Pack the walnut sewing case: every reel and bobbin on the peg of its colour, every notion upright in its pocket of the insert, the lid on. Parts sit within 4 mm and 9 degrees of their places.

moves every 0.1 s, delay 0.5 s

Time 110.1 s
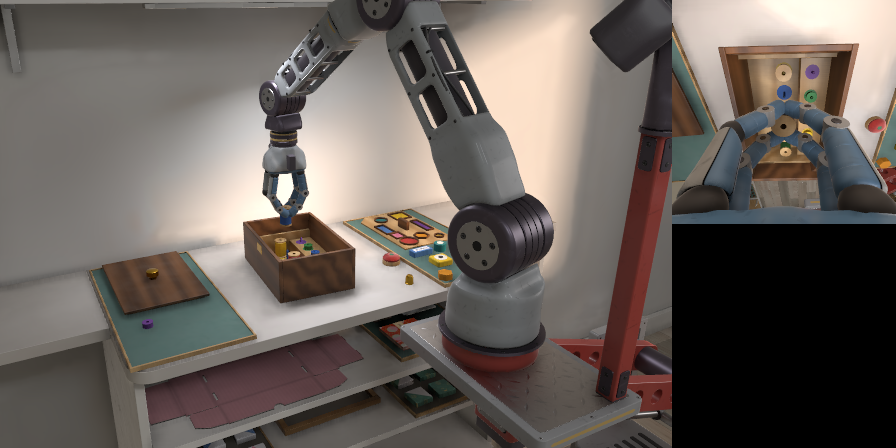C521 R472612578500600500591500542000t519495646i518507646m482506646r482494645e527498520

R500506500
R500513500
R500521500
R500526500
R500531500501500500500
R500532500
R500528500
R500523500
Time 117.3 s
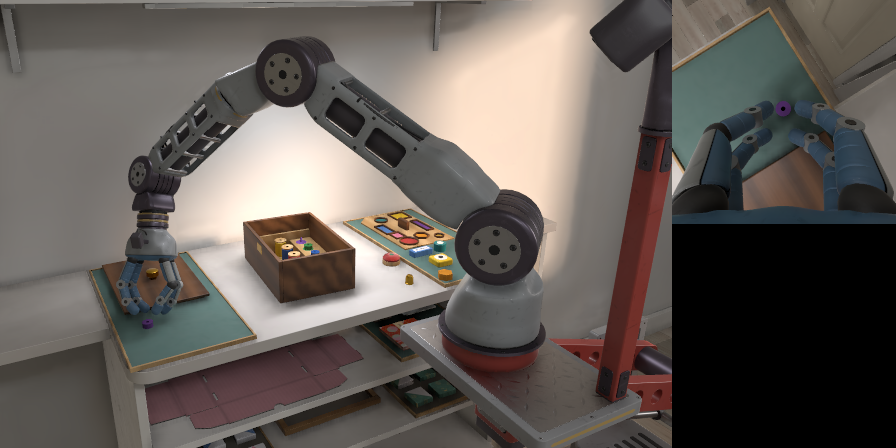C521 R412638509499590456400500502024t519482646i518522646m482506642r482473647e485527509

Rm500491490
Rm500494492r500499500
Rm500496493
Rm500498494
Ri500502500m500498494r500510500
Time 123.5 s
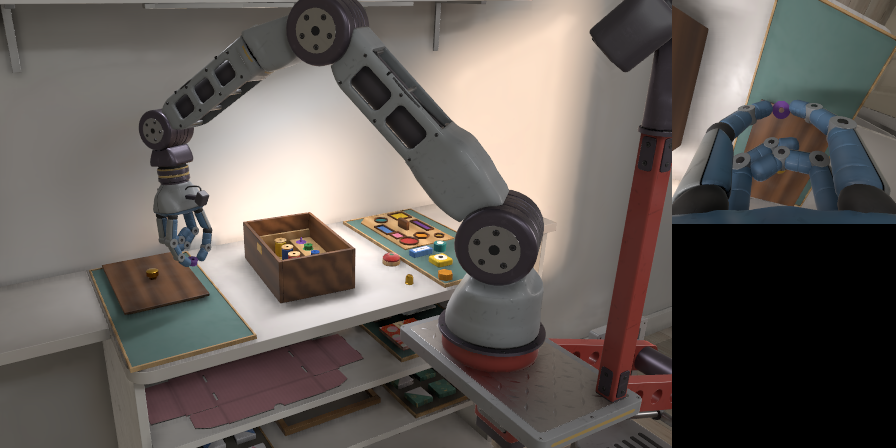C521 R430618530510599493448499415018t519480647i518514647m482480597r482508626e500509504

R538500544506469494500
R539501546505470493500
R538501545505469492500
R537502543505467491500
R534502539505467490500
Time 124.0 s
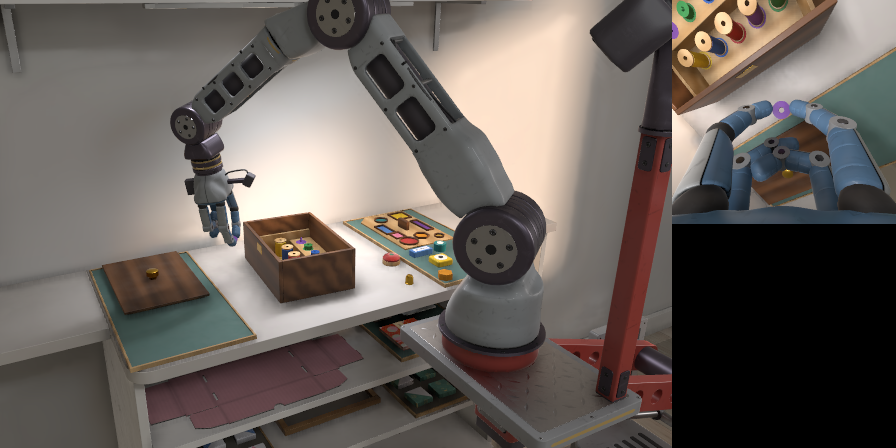C521 R447616551515598512504512401018t519480647i518514647m482480597r482508626e508503507

R530502535505467489500
R525503530504468488500
R522503525503471488500
R518504521503475490500
R514504516503480492500
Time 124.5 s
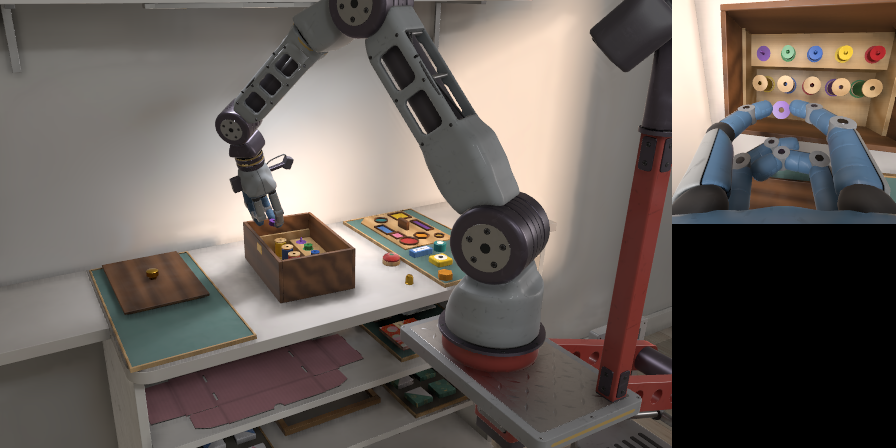C521 R466617574516594529559514421018t519480647i518514647m482480597r482508626e517500512

R509504511502486494500
R506504506501492496500
R503503504501496498500
R502502502501498499500
R501501501500499499500
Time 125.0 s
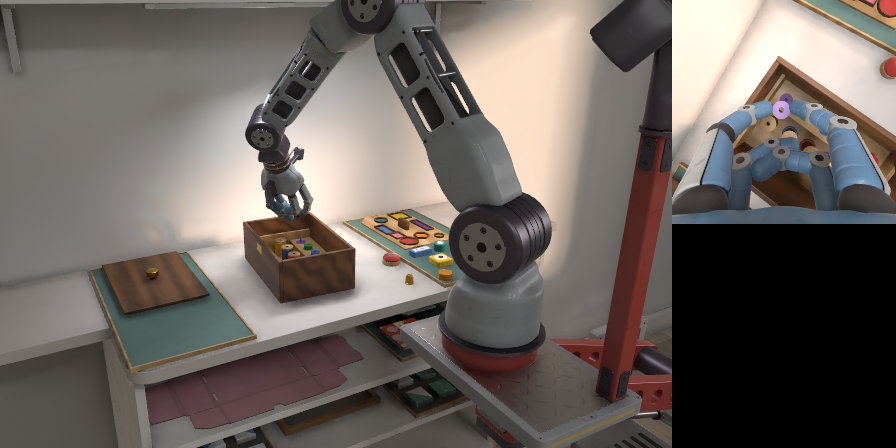C521 R476618587515589542591504459018t519480647i518514647m482480597r482508626e521499516

R500500500
hold
hold
hold
R500506500
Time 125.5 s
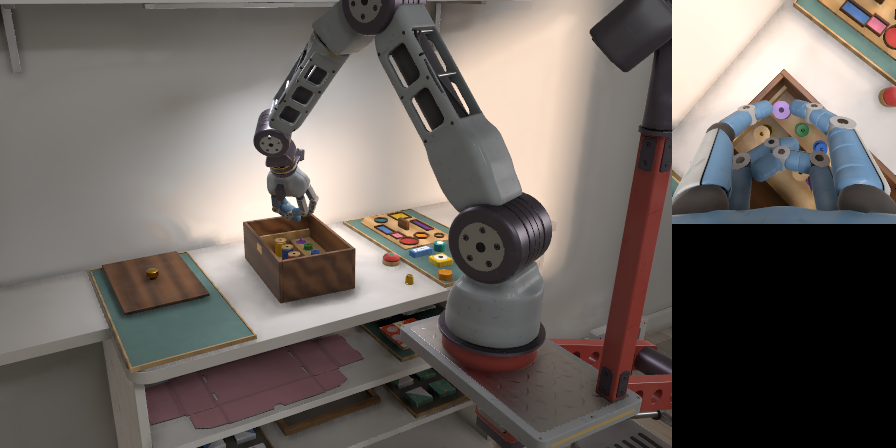C521 R478620590515588544594500467018t519480647i518514647m482480597r482508626e521499516

R500513500
R501521500
R501524500
R501525500
R500521500
R500516500
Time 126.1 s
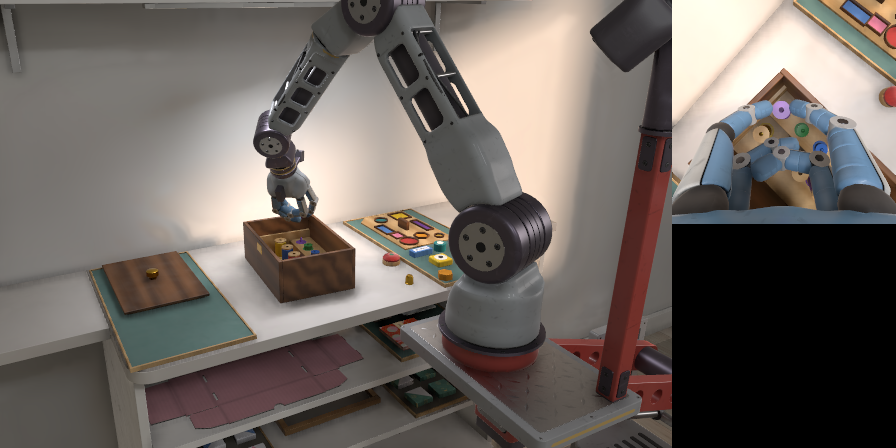C521 R478623590516588544594500467018t519480647i518514647m482480597r482508626e520500517

R500511500
R500508500
R500507500
hold
Ri500498499
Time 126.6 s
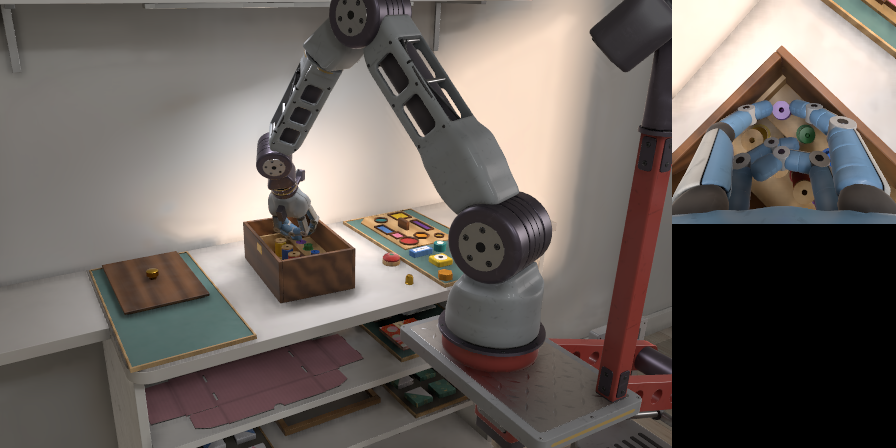C521 R478633590516588544594500467018t519480647i518514647m482480597r482508626e515505522

hold
hold
Ri500503500
hold
Ri500503499
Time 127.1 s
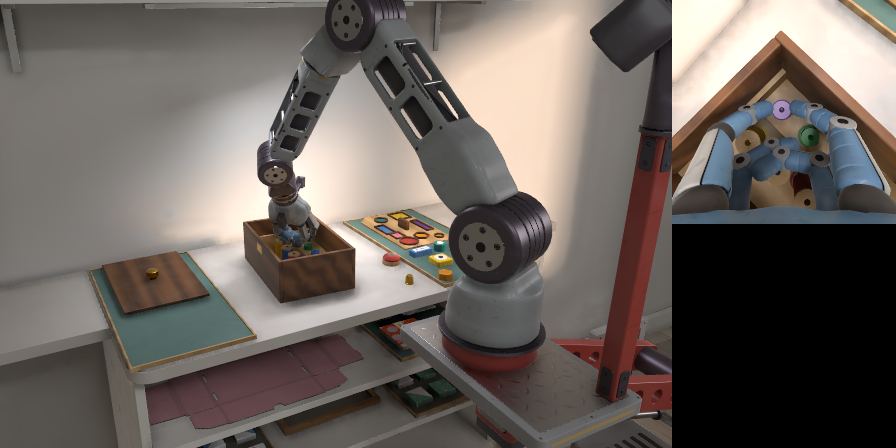C521 R478636589516588544594500467017t519481646i518514647m482480597r482508626e514507523

Ri500504500
hold
Ri500502501
hold
hold
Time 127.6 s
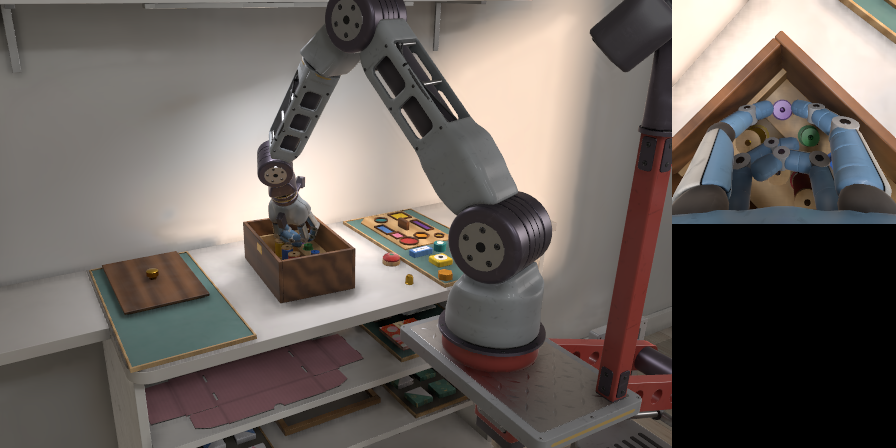C521 R478636589515588544594500467019t519481646i518517647m482480597r482508626e514507523

hold
R500495500
R500487499
R499478497
R498473495i500501499
R497469494
R498470494
R498476495i500501500
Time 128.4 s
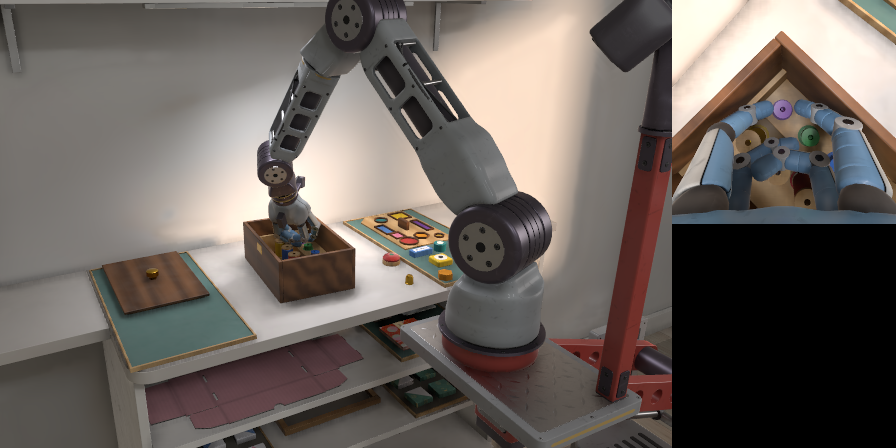C521 R478635589516588544594500467022t519481646i518520648m482480597r482508626e515505522

R499483497i500501500
R500491498
hold
hold
hold
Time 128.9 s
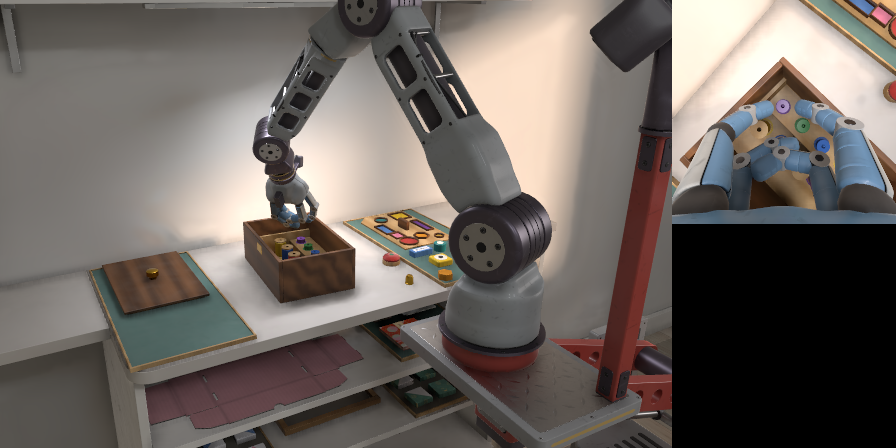C521 R477619587515588544594500467023t519481646i518520647m482480597r482508626e521499515

hold
R504496498499503501500t500476503i500501499m500508523r500481515
R509491496498507503500t500457500i500501500m500542549r500470520
R517490492496512505500t500464499
R524492489494516507500t500483497
R534494484493521508500t500496499m500517508
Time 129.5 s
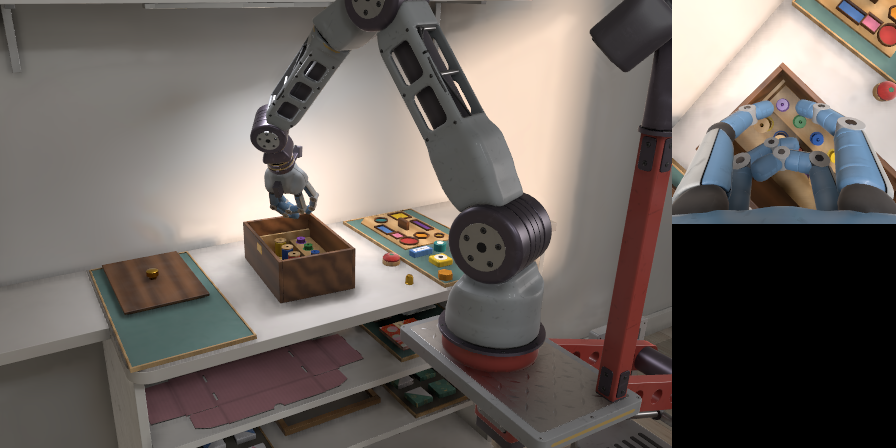C521 R477617586516588544594500467023t519481646i518521647m482480597r482508626e522498514

R543494480493525509500
R550496476494525508500t500501500
R553498474494525508500t500505499
R552501474494527508500t500508499
R551503476494529509500t500510500
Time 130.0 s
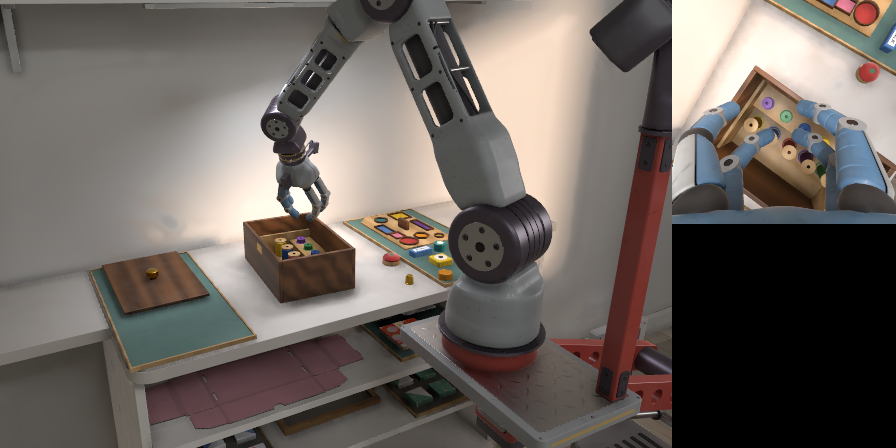C521 R488613581516593533584505446063t519443647i518522647m482520646r482479646e530493511

R547507478494531508500t500511500
R543510479494532508500t500511500r500499500
R536515482495533508500t500511500
R531518485496533507500t500511500
R525523488496532506500t500511500
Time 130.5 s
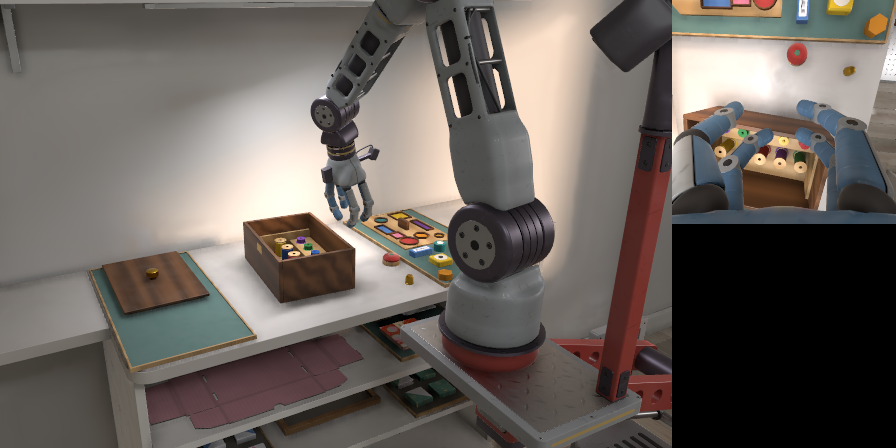C521 R514613568513598516548508412056t519450646i518522647m482522646r482479646e547485503

R520526491497529505500t500512500
R514529494498523504500t500508500i500499500
R510529495499516502500t500506498i500489496m500489497r500511497
R505523497499509501500t500501500i500500499m500501500r500500501
R502515499500504501500t500503500i500502500m500502500r500499500
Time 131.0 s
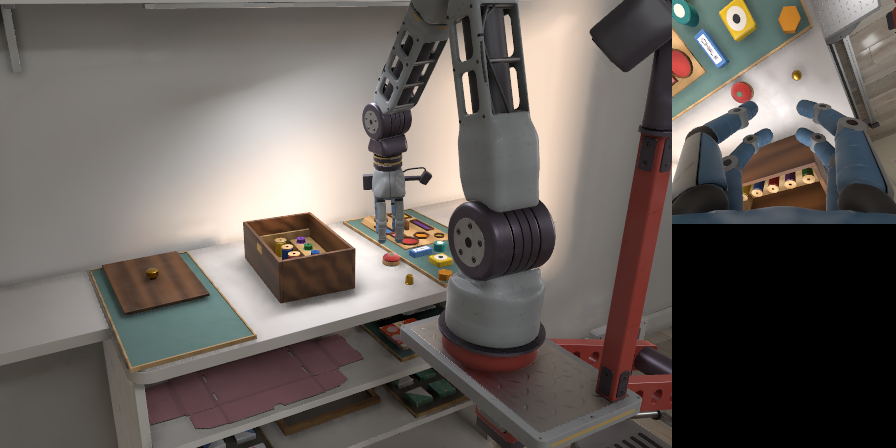C521 R533622559503600502485502401037t519469647i518522647m482522646r482478646e555484503

R500508500t500507499i500495499m500495498r500505498
R500504500t500500501i500503501m500503500r500497500
Rt500501500i500500501m500499500r500500501
Rt500498501i500505502m500505502r500495502
Ri500503501r500497501
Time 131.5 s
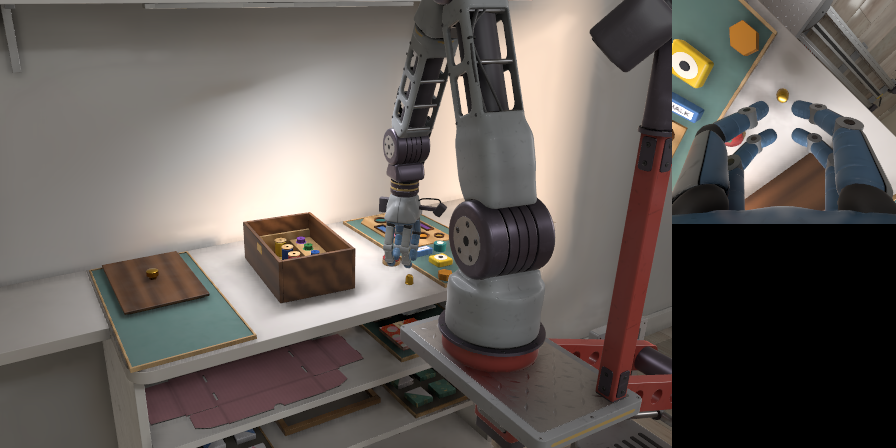C521 R537634557500600500464500407027t519476646i518519645m482519646r482481646e553488514

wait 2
R500507500
R500513501
R501515501
R501513500
R500511500
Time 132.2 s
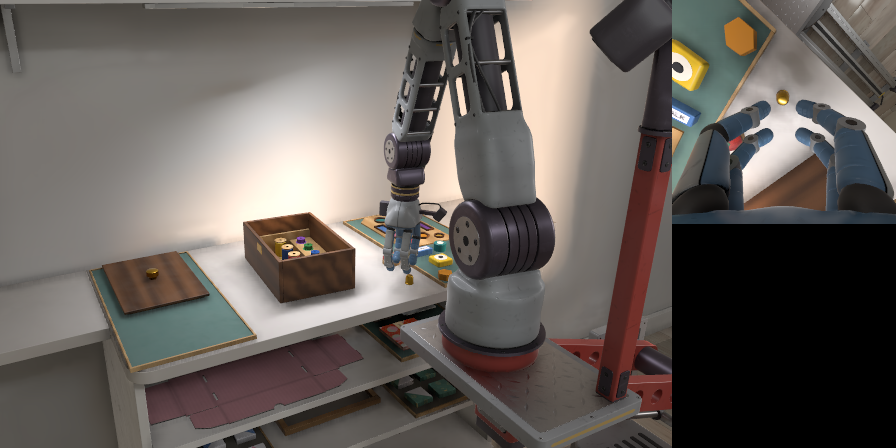C521 R537635557500600500464500407027t519478647i518522647m482521647r482478647e553488515

R500508500
R500505500
hold
hold
hold
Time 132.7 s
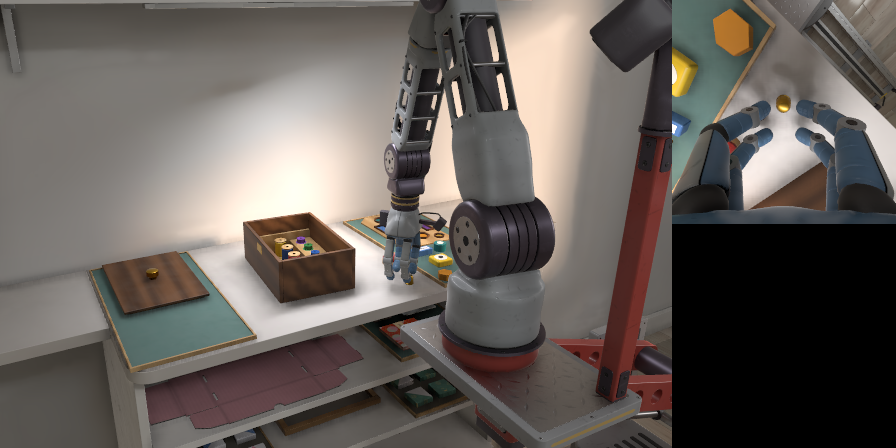C521 R537641557500600500464500407028t519478647i518522647m482521647r482478647e550491521

Rt500504500i500496500m500496500r500504500
Rt500505500i500494500m500495500r500505500
Rt500505500m500495500r500505500
Rt500505500i500495500m500495500r500505500
Rt500504499i500494498m500495498r500506498
Rt500501500i500498500m500499500r500501500
R500495500t500502499i500496499m500497499r500503499
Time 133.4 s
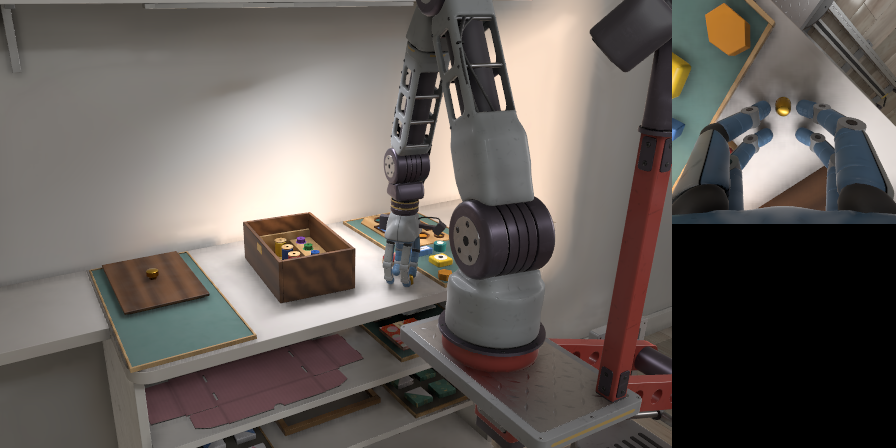C521 R537642557500600500464500407024t519480647i518520647m482520647r482479647e550492523

R500487501t500506498i500491497m500493498r500507498
R503479507500501500500t500510496i500485494m500487495r500513495
R508476518500502500500t500510496m500488495
R514477532500503500500t500509497i500487495m500494498r500506498
R519483546500504499500t500507497i500490496m500498499r500502499
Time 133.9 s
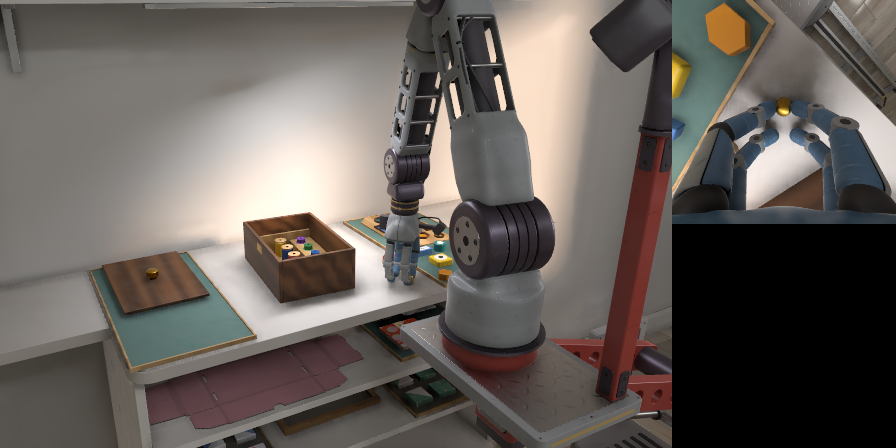C521 R537642557500600500464500407015t519484647i518515647m482514646r482486646e550492522

R523489555500505499500t500506498i500491497m500499500r500501500
R524494558500504500500t500505499i500493498m500501501r500499501
R525497559500504500500t500504499i500494498m500502501r500498501
R525500560500503500500i500495498m500503501r500497501
R525501559500503499500t500503499i500496499m500503501r500497501
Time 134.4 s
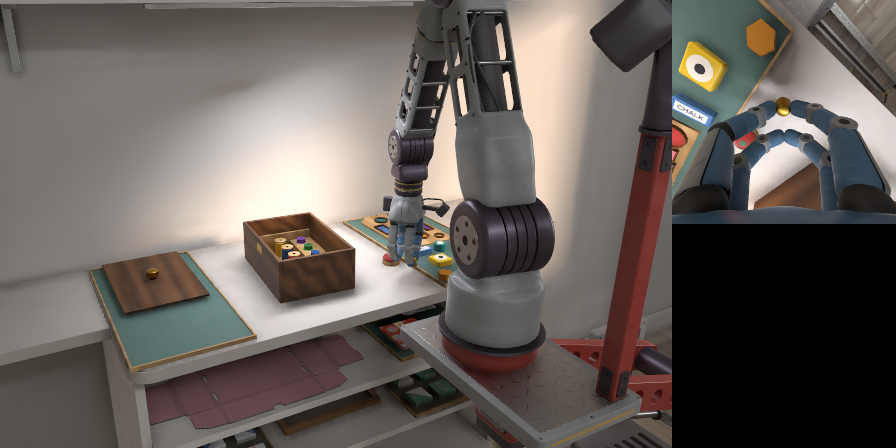C521 R541632567499600500461500408012t519486646i518514646m482506643r482494644e556489519

R524502556501503499500i500497499m500503501r500497501
R521503550501504500500t500502499m500503501r500497501
R518505542501504500500i500497499
R513506531m500502501r500498501
R508506519501502499500
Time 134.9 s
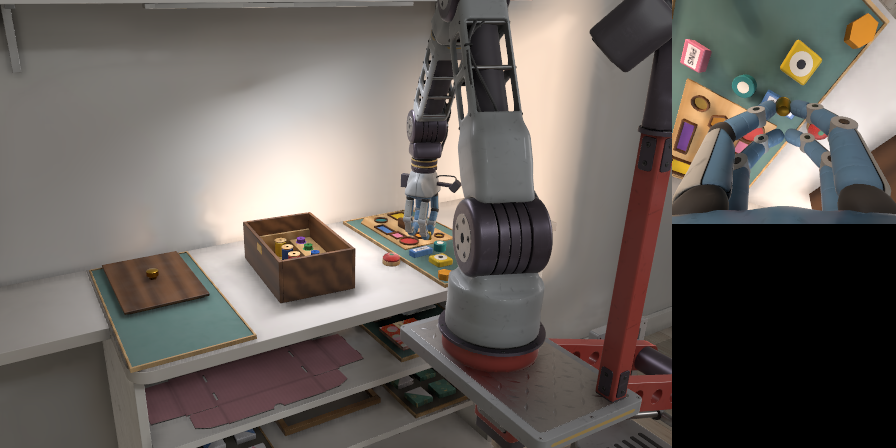C521 R553630597499600499455499411013t519485647i518515647m482509645r482491645e561498536

R504505510t500503499i500496499m500499500r500501500
R502503506500501500500
Rr500501499
Rm500500499
R500500500501500500500t500502499i500497499m500501500r500499500
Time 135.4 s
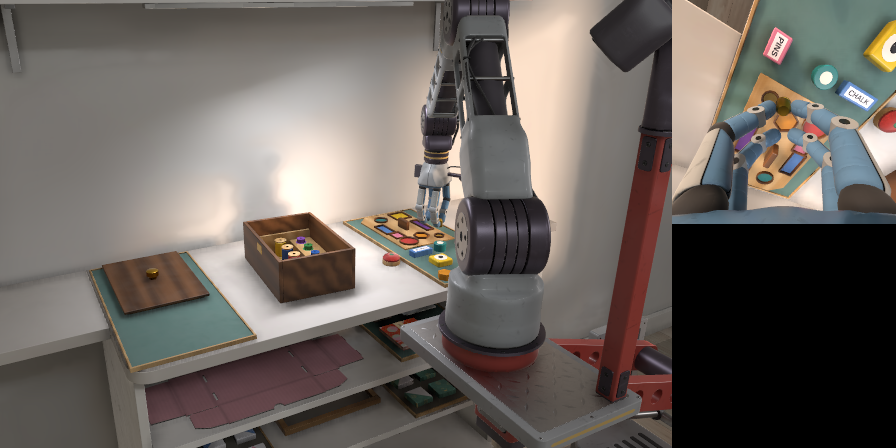C521 R562632620500600500450500414014t519485647i518515647m482512646r482488646e565508548

hold
Rt500503499i500496498
Rt500504499i500494498m500498500r500502500
Rt500505499i500493498m500497499r500503499
Ri500493498
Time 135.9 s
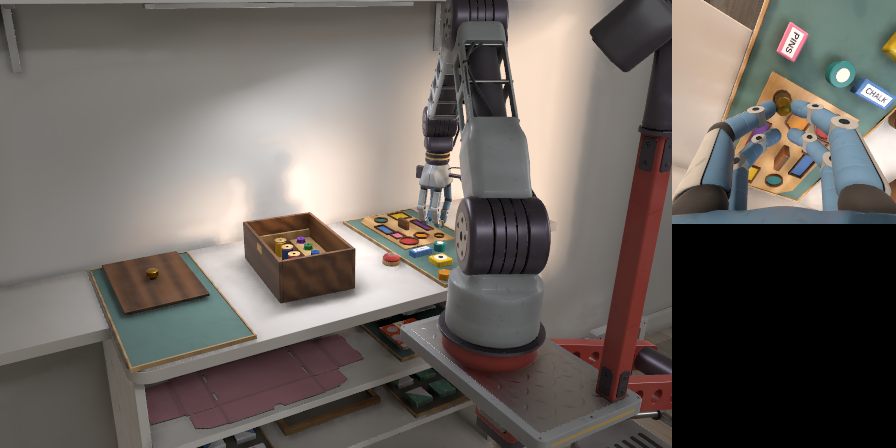C521 R563633621500600500449500414014t519485647i518515647m482511645r482489645e565509549

Ri500494498
R500503501t500503498i500496498m500501500r500499500
R499508502t500502499i500496499m500502501r500498501
R499512502i500497499m500503501r500497501
R499512501
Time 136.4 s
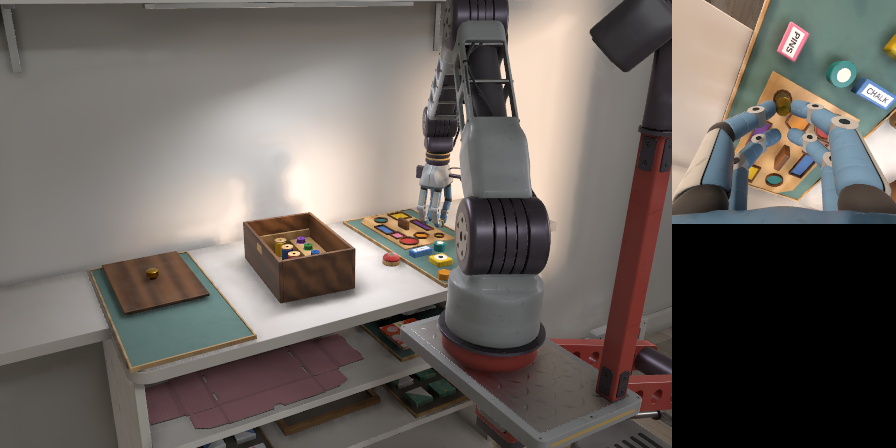C521 R563633622500600500449500414013t519485647i518515647m482510645r482490645e565509549

R499511500i500496498m500501500r500499500
R500509500i500496499
R500506500t500503499m500499500r500501500
Rt500504499i500495499m500498500
Ri500494498r500502500
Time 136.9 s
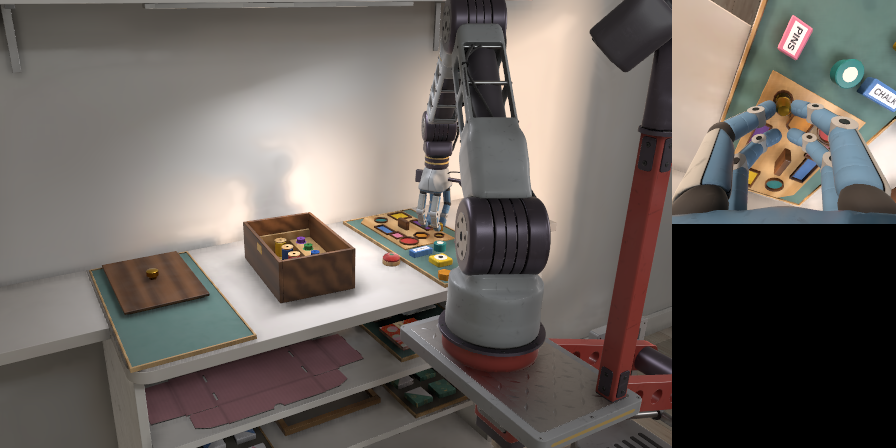C521 R563637622500600500449500414014t519485647i518515647m482511646r482488646e565511551

Ri500495498r500501500
Rt500503499i500496498m500501500r500499500
Rt500501499i500498499m500501500r500499500
Rt500501500i500500501
Rt500499500i500501500
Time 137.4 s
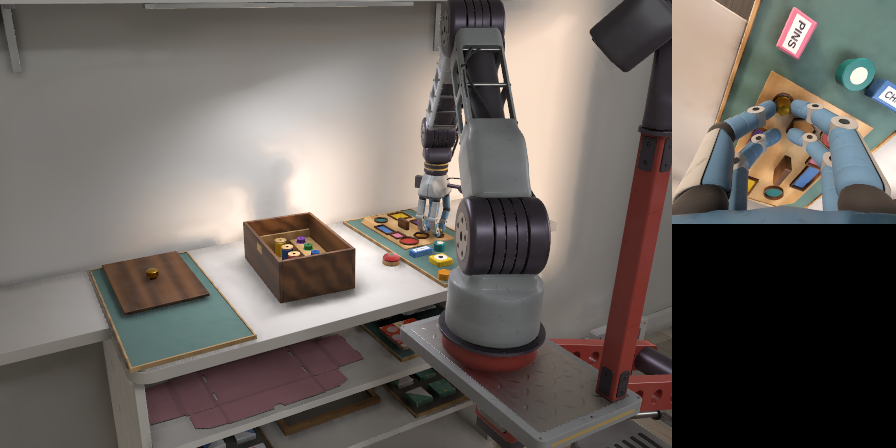C521 R562640622500600500449500414014t519485647i518515647m482510646r482489646e565512553

Rm500501500r500499500
Rt500498500i500501500m500502500r500498500
hold
Rt500495500i500505500m500506500r500494500
Rt500497500i500504500m500507501r500494501
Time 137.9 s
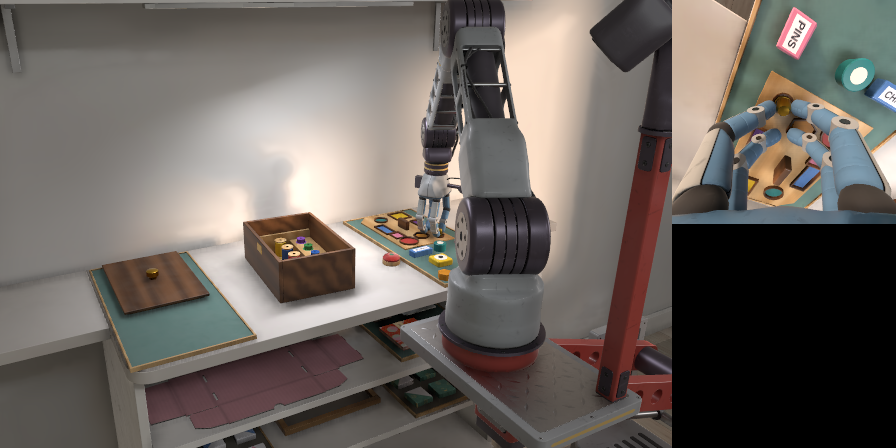C521 R562640622500600500449500414015t519485647i518516648m482511646r482489646e565512553

Rr500494501
Rm500504501
Ri500500499
Rr500498500
hold
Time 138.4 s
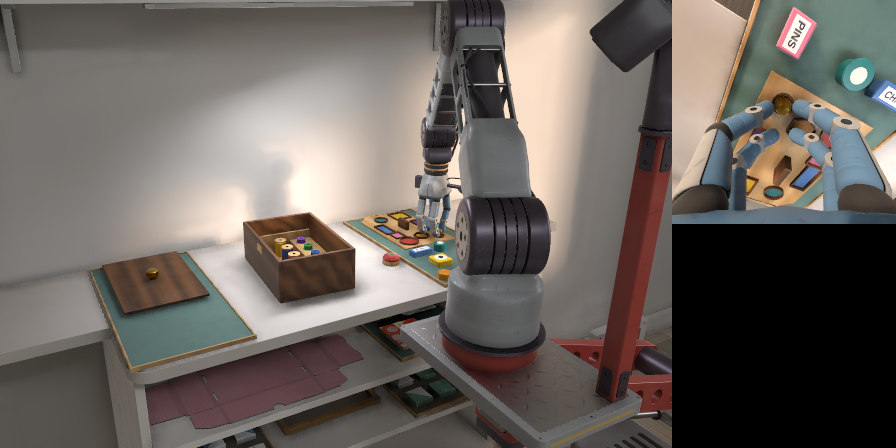C521 R562640622500600500449500414023t519480647i518519647m482516646r482484646e565512553

Rr500497501
hold
R500497500t500497500i500503500m500504500r500494501
R500490500t500495499i500505500m500506500r500491500
R502484499500502501500m500505500r500494500
R506481496502505503500t500497500r500498500
R512484492504510506500
R518489487506516508500r500501500
R523495483507520509500
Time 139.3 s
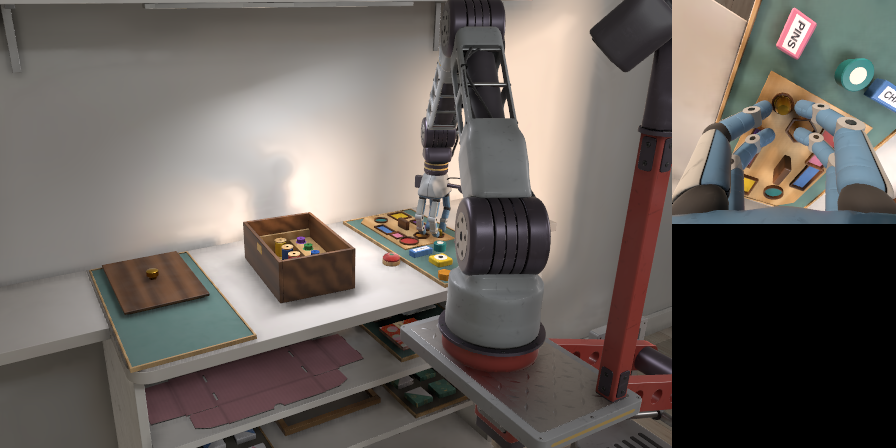C521 R562639622500600500449500414026t519479647i518521646m482521647r482478647e565511552

R525499481508522509500
R523501483508520507500
R517503487507517505500
R510504492504513503500
R505504495503509502500
